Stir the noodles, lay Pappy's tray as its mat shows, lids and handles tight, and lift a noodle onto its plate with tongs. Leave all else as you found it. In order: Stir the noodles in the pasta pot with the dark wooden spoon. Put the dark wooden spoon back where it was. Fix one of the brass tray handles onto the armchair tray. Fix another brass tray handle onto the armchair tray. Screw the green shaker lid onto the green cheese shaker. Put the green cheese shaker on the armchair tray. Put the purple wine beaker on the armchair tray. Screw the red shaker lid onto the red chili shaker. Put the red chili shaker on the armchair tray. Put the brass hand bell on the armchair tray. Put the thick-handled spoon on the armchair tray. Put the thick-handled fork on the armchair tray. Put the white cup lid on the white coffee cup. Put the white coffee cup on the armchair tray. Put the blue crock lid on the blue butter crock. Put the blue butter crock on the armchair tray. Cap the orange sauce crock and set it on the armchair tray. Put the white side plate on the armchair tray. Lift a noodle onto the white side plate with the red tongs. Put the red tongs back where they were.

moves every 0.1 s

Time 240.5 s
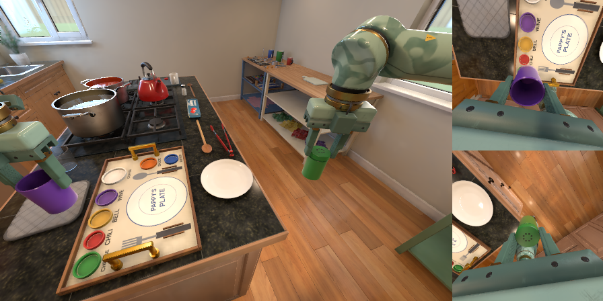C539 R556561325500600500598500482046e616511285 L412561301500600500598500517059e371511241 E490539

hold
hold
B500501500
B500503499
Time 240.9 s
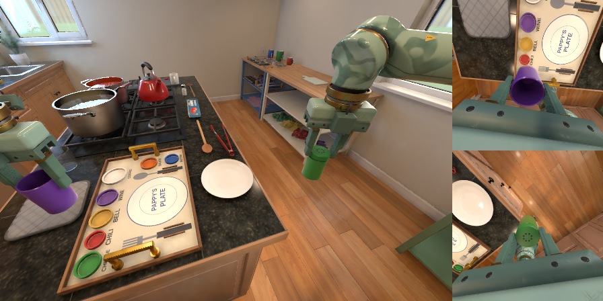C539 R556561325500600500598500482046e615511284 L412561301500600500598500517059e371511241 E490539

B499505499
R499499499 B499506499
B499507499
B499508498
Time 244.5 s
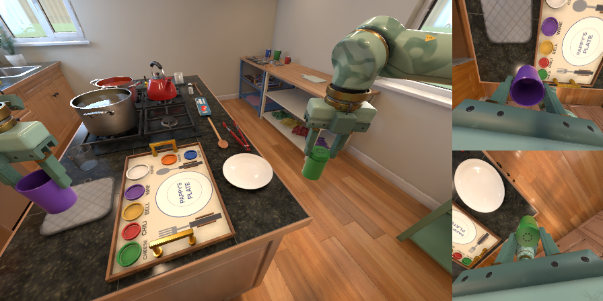C539 R556561325500600500598500482046e615511284 L412561301500600500598500517059e371511241 E490539

hold
B500501500
B500503499
B499505499
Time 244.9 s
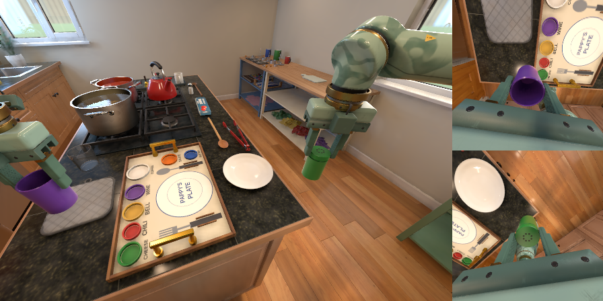C539 R556561325500600500598500482046e615511284 L412561301500600500598500517059e371511240 E490539

B499506499
B499507499
B499508498
B498510498
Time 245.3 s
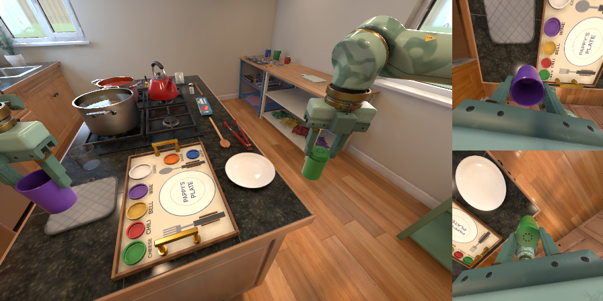C539 R556561325500600500598500482046e616511285 L412561301500600500598500517059e371511240 E490539

B498510498
B499510498
B499510498
B498511498
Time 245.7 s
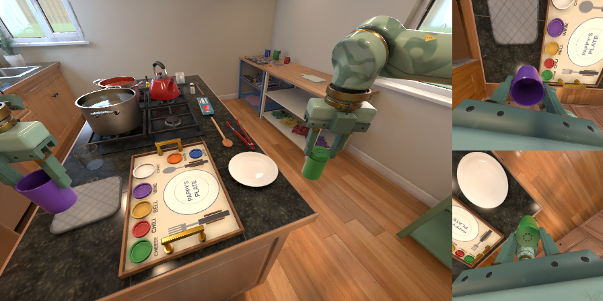C539 R556561325500600500598500482046e616511285 L412561301500600500598500517059e371511241 E490539

B498510498
B498509498
B499508498
B499507499
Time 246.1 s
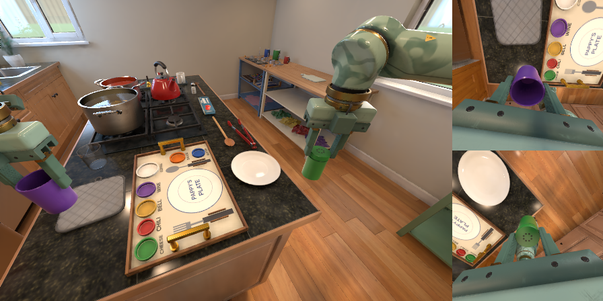C539 R556561325500600500598500482046e615511285 L412561301500600500598500517059e371511241 E490539

B499506499
B499505499
hold
hold
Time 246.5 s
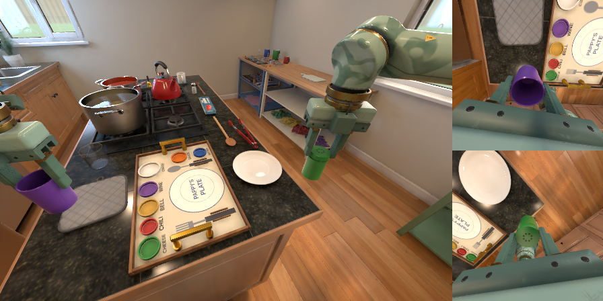C539 R556561325500600500598500482046e616511285 L412561301500600500598500517059e371511241 E490539

B500501500
B500502500
B499504499
B499506499
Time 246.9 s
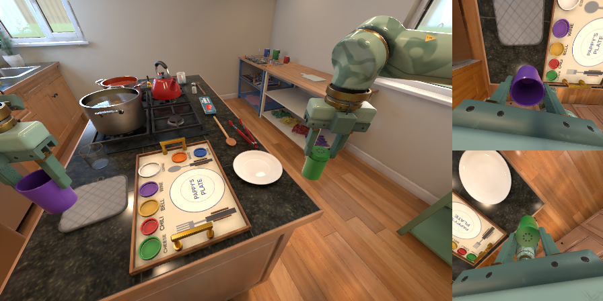C539 R556561325500600500598500482046e616511285 L412561301500600500598500517059e371511241 E490539

B499507499
B499508498
B499509498
B498510498
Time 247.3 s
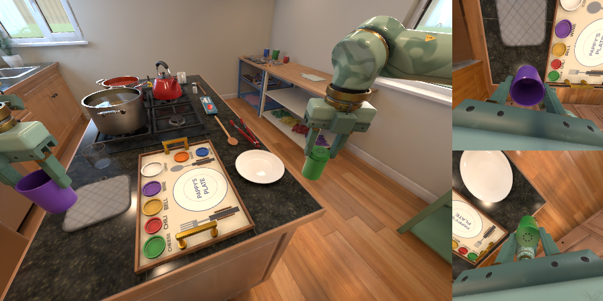C539 R556561325500600500598500482046e616511285 L412561301500600500598500517059e371511241 E490539

B498510498
B498510498
B499510498
B499510498
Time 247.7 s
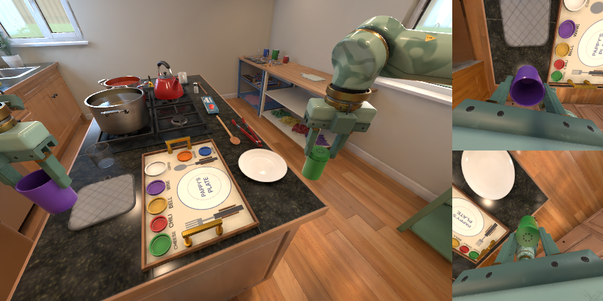C539 R556561325500600500598500482046e615511285 L412561301500600500598500517059e371511241 E490539

B498510498
B498509498
B499508499
B499506499
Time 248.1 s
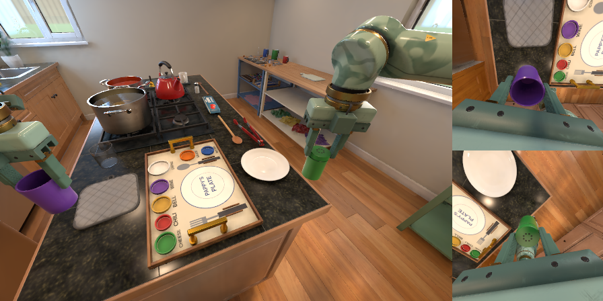C539 R556561325500600500598500482046e616511285 L412561301500600500598500517059e371511241 E490539

B499505499
hold
B500502500
hold
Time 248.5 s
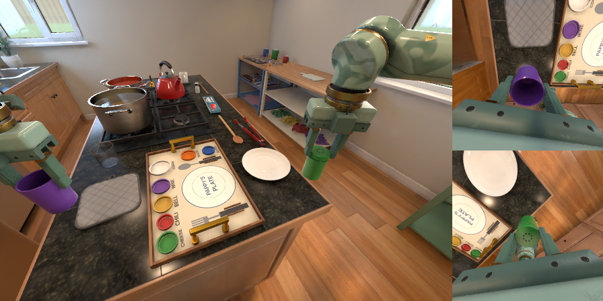C539 R556561325500600500598500482046e615511285 L412561301500600500598500517059e371511241 E490539

B500502499
B499503499
B499505499
B499506499
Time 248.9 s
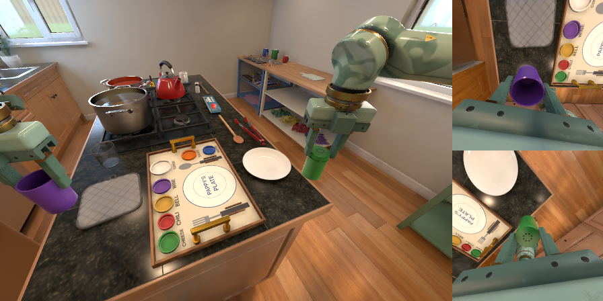C539 R556561325500600500598500482046e616511285 L412561301500600500598500517059e371511241 E490539

B499508499
B499509498
B498510498
B498510498
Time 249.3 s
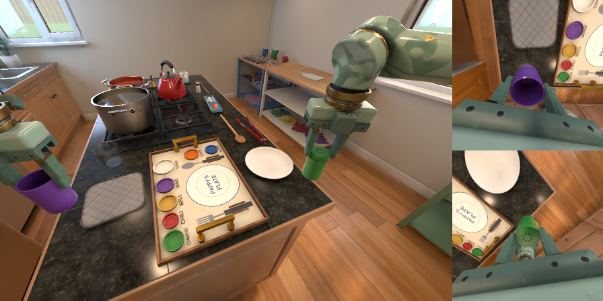C539 R556561325500600500598500482046e615511284 L412561301500600500598500517059e371511240 E490539

B498510498
B499510498
B499510498
B498510498
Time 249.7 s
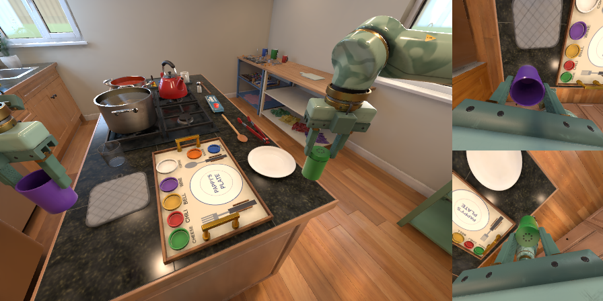C539 R556561325500600500598500482046e616511285 L412561301500600500598500517059e371511241 E490539

B498509498
B499508499
B499507499
B499505499
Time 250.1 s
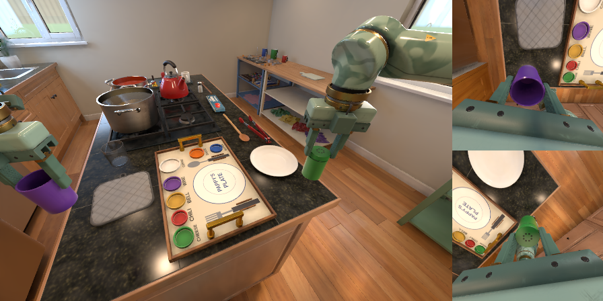C539 R556561325500600500598500482046e616511285 L412561301500600500598500517059e371511240 E490539

B499503499
hold
B500501500
B500503499
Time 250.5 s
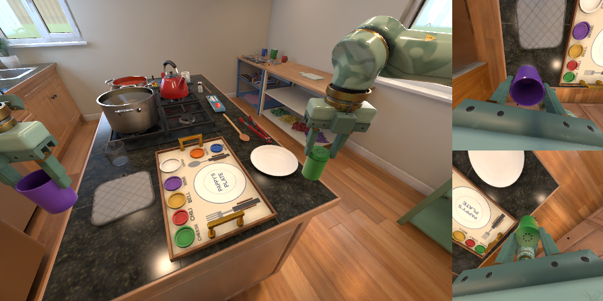C539 R556561325500600500598500482046e615511284 L412561301500600500598500517059e371511241 E490539

B499506499
B499508499
B499509499
B499509498
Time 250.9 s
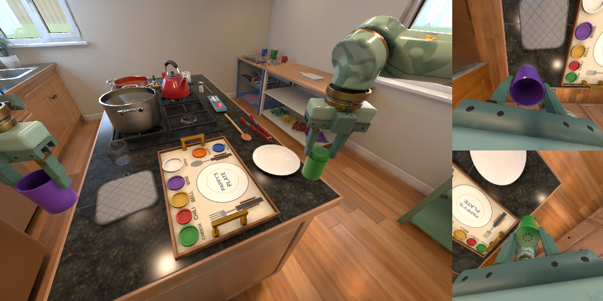C539 R556561325500600500598500482046e616511285 L412561301500600500598500517059e371511241 E490539

B499508498
B499505499
hold
hold
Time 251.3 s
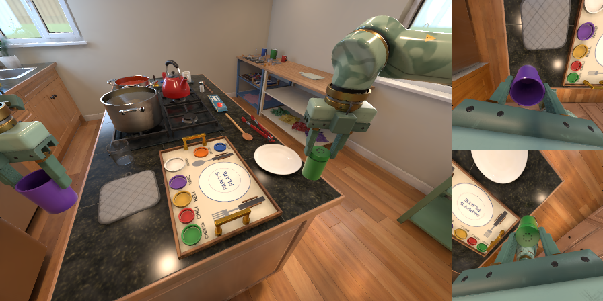C539 R556561325500600500598500482046e616511285 L412561301500600500598500517059e371511241 E490539

hold
hold
hold
hold
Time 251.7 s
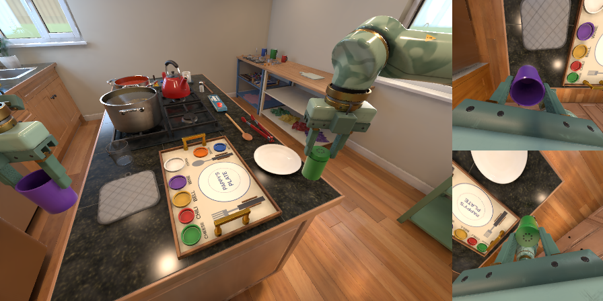C539 R556561325500600500598500482046e615511284 L412561301500600500598500517059e371511241 E490539

R487503497500501500500
R472507494500502500500
R457510492500503500500
R448511490500504500500
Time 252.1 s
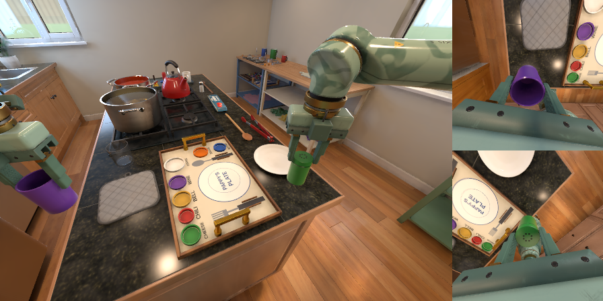C539 R543565323501600500598499479046e610510290 L412561301500600500598500517059e371511241 E490539

R444513489500504501500
R444513489501504501500
R444513489501504501500
R443513488500504501500
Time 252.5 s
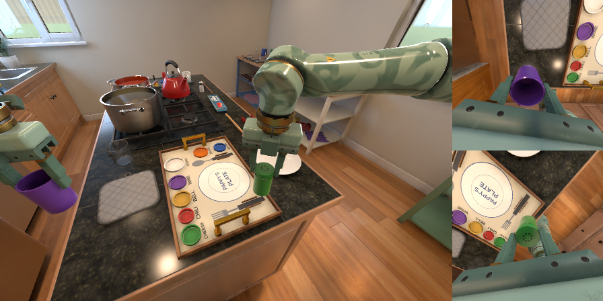C539 R523570319501600500596499474046e592510302 L412561301500600500598500517059e371511241 E490539

R443514488500504501500
R443513489500504501500
R444513489501504500500
R444513489501504501500
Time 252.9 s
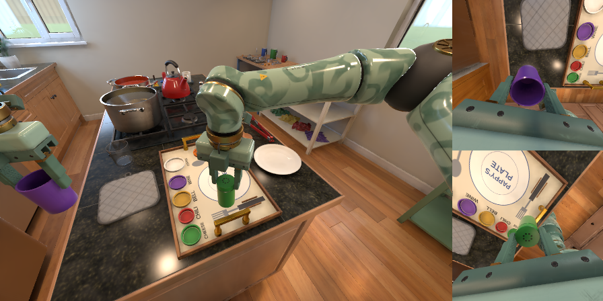C539 R499576314501600500595499468046e571513310 L412561301500600500598500517059e371511241 E490539

R446513490501504501500
R450511491500503501500
R461508493500502501500
R474505495500502501500
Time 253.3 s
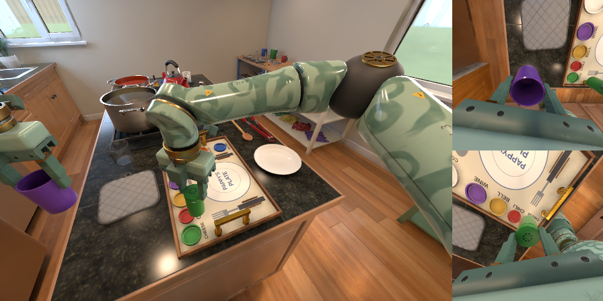C539 R478581310500600500593499464046e551516311 L412561301500600500598500517059e371511241 E490539

R488502497
R496500499
hold
hold
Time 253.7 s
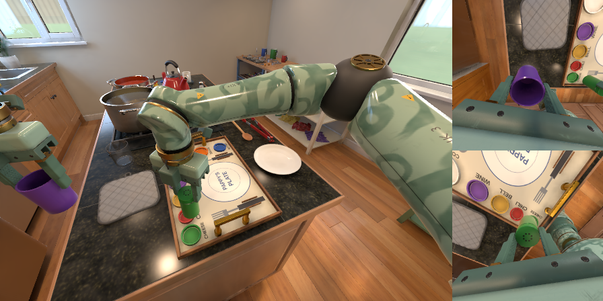C539 R476582310500600500593500463046e547517311 L412561301500600500598500517059e371511241 E490539

hold
hold
hold
hold
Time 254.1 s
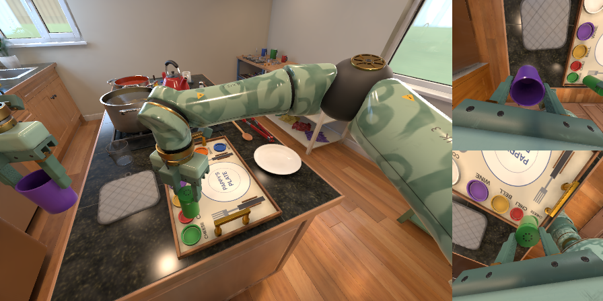C539 R476582310500600500593500463046e548517311 L412561301500600500598500517059e371511241 E490539

hold
hold
hold
hold
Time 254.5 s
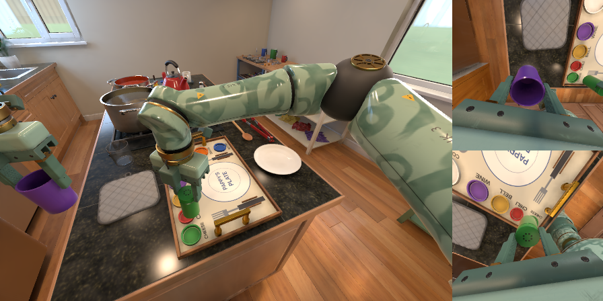C539 R476582310500600500593500463046e548517311 L412561301500600500598500517059e371511241 E490539

hold
hold
R499504489
R497510480
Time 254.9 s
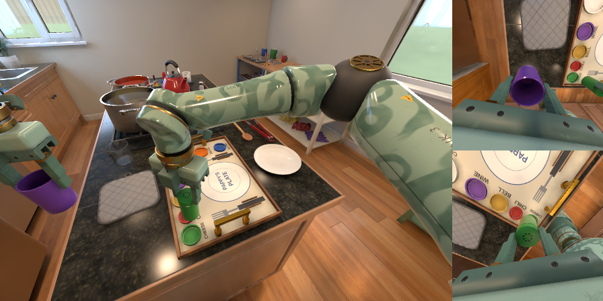C539 R475583307500600500593500463046e547518311 L412561301500600500598500517059e371511241 E490539

R496519479
R497526485
R499530492500500500500
R500530497
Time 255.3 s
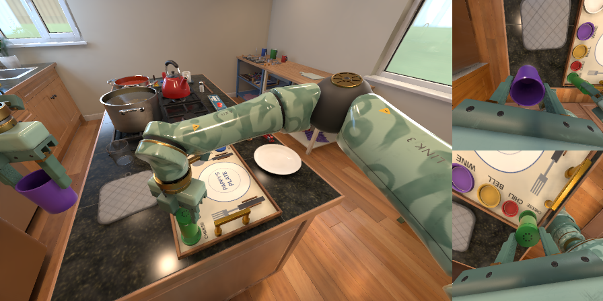C539 R474594302500600500593500463046e545523312 L412561301500600500598500517059e371511241 E490539

R500523499
R500516499
R501511499
R501509500
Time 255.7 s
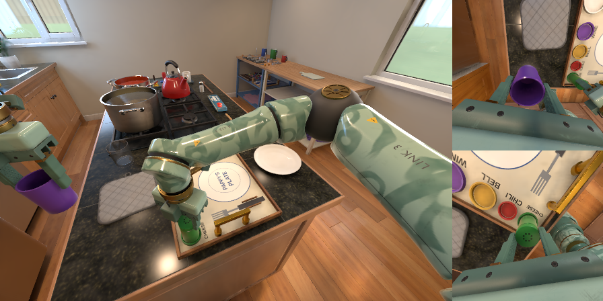C539 R474601302500600500593500463046e544528313 L412561301500600500598500517059e371511241 E490539

hold
R500503499
hold
hold
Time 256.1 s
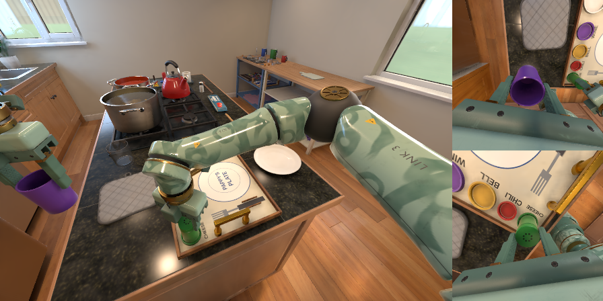C539 R474601302500600500593500463046e543529313 L412561301500600500598500517059e371511241 E490539

R500503500500500500513
hold
hold
R500503500499500500500
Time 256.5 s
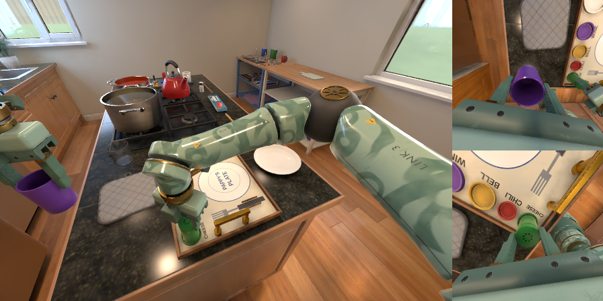C539 R474601302500600501593500463046e543529313 L412561301500600500598500517059e371511241 E490539

hold
hold
hold
hold
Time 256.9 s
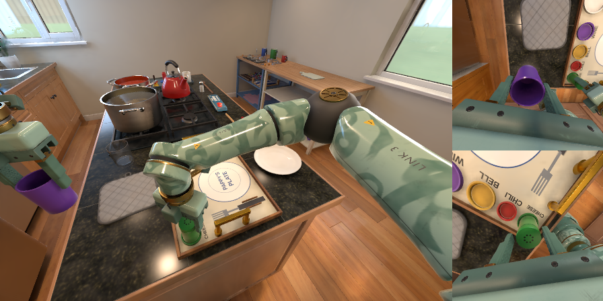C539 R474602302500600500593500463059e544529313 L412561301500600500598500517059e371511241 E490539

hold
hold
hold
hold
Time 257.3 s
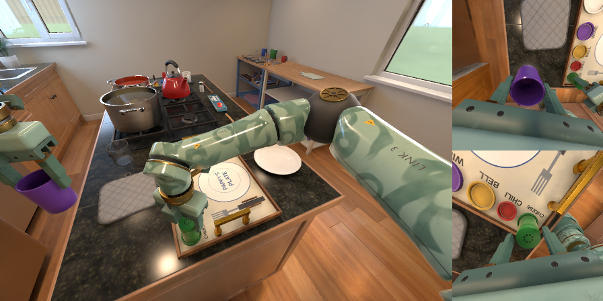C539 R474602302500600500593500463059e544529313 L412561301500600500598500517059e371511241 E490539

R501487499 L506505508500499500500
R504476500 L513511518500498500500
R519474506500499500500 L521517529500497501500
R536477511500497500500 L525521536501496500500
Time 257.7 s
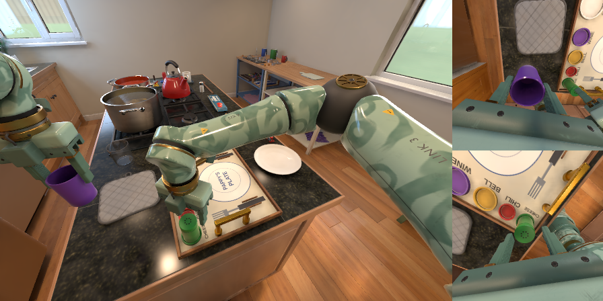C539 R479594304500600500593500464059e548524313 L419567310500600499598500521059e375510249 E490539

R547479513500497500500 L528524539501495500500
R549479513500497500500 L528524540501495500500
R548480513499497499500 L528524540501495500500
R548480513499496499500 L527524539501495500500
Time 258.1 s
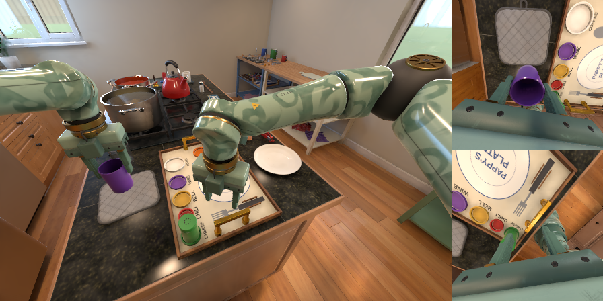C539 R499585309500600500595500469059e568517312 L430577326500600499596500528059e385513266 E490539

R548480513500496499500 L527524539501495500500
R548479513500497499500 L528524539501495500500
R548479513500497499500 L528524539502496501500
R548479513500497499500 L527524539502496501500
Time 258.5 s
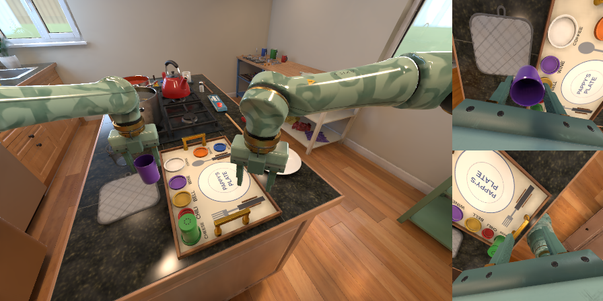C539 R519577315500600500596500473059e588513305 L442588342500600499594500534059e400519280 E490539

R548480513500496500500 L526522538501496500500
R549480513499496499500 L523520534501496500500
R549479513499497499500 L518515526501497500500
R547479512500497499500 L512510517502498500500
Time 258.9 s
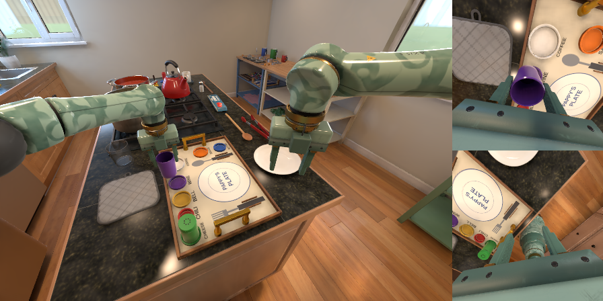C539 R539568321499600500598501478059e604510295 L450595355500600499592500539059e417528290 E490539

R544480512500497499500 L506504508
R541482511500497499500
R531487509
R521491506500499499500
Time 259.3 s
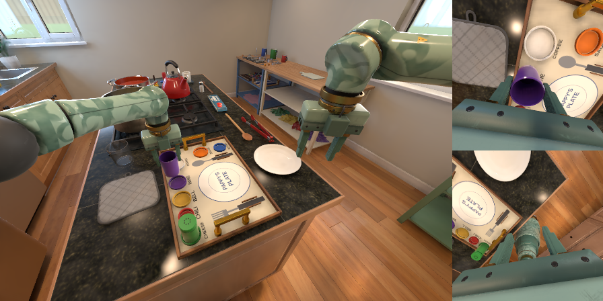C539 R553562325499600500598501482059e614511286 L451596356500600501592500539059e420530291 E490539

R511495503
hold
hold
hold
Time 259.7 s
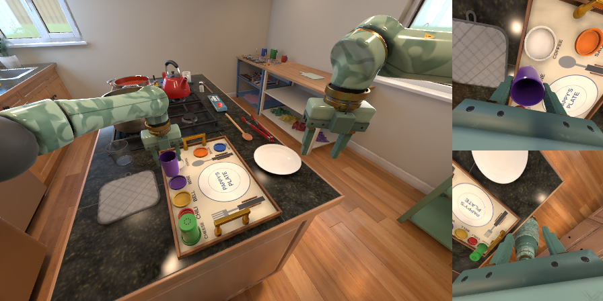C539 R555561325500600500598500482059e615510285 L451596356500600501592500539059e420530291 E490539

hold
hold
hold
hold
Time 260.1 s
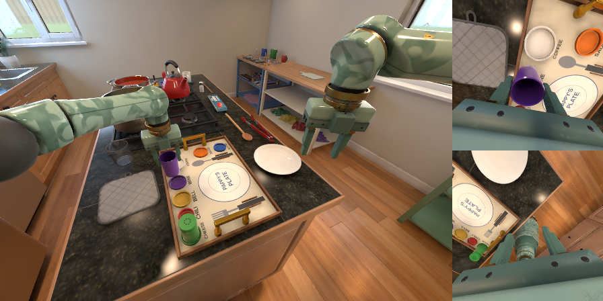C539 R555561325500600500598500482059e615510285 L451596356500600501592500539059e420530291 E490539

hold
hold
hold
hold
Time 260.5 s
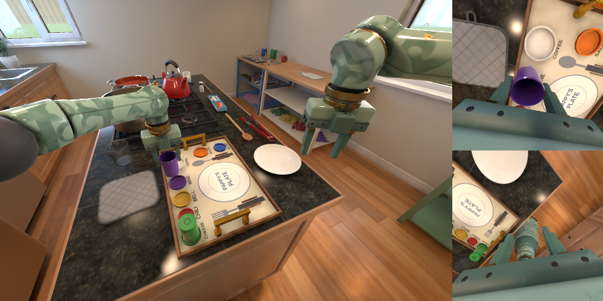C539 R555561325500600500598500482059e615510285 L451596356500600501592500539059e420530291 E490539

hold
hold
hold
L505504494
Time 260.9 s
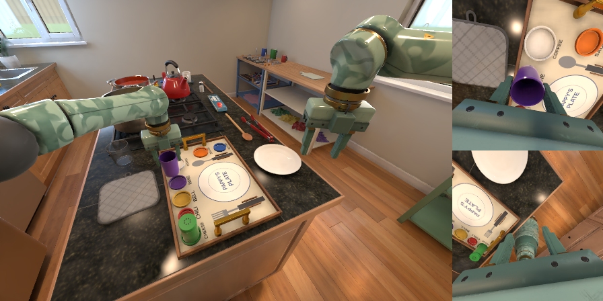C539 R555561325500600500598500482059e615510285 L452596356500600501592500539059e420530291 E490539

L511509489
L512513487
L509514490
L505514494
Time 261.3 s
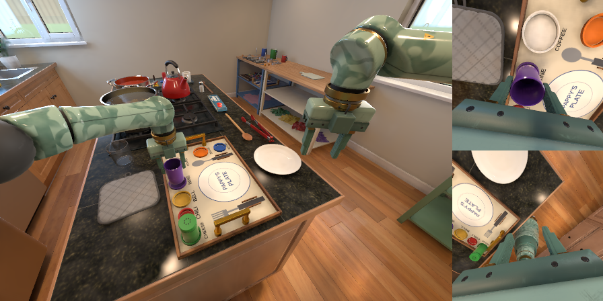C539 R555561325500600500598500482059e615510285 L456601352500600501592500539059e418531290 E490539

L502511497
L500509499
L500507499
L500504500
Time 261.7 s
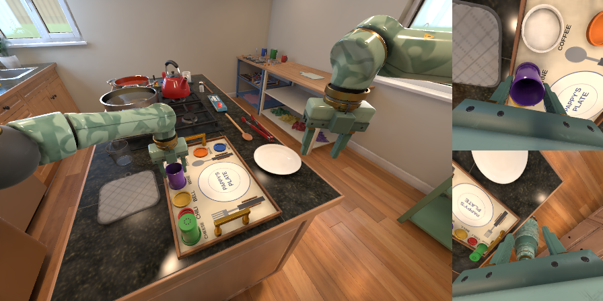C539 R555561325500600500598500482059e615510285 L456606351500600500592500539059e419533291 E490539

L500501500
hold
hold
L500501499500500500513
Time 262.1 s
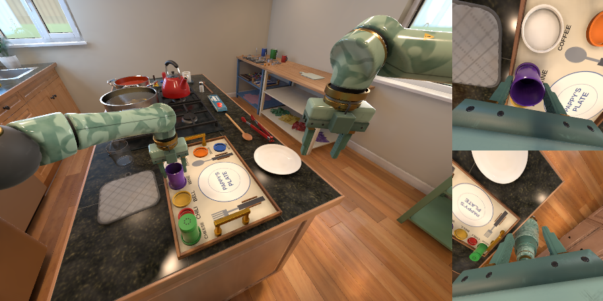C539 R555561325500600500598500482059e615510285 L456606351500600500592500539064e419533291 E490539

hold
hold
L500499500
hold
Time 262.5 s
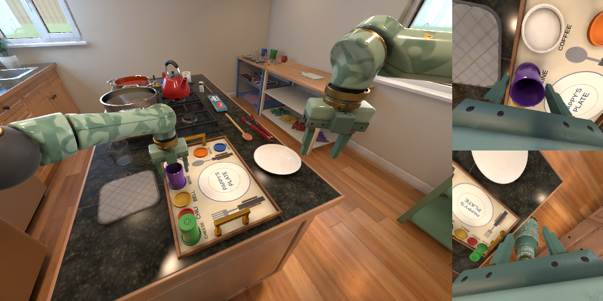C539 R555561325500600500598500482059e615510285 L456606351500600500592500539072e419533291 E490539

hold
hold
L500487499
L499474498
